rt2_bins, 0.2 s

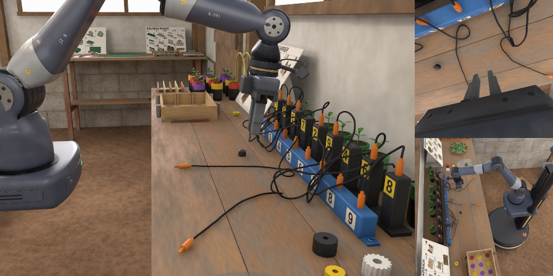R 602 -89 133, -13 0 -99, 0 -100 0, 21. Base. Camera 391 -924 373, 12 95 -30, 99 -12 0

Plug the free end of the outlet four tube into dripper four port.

0 109 146 117 127 156 130 207 128 128 128
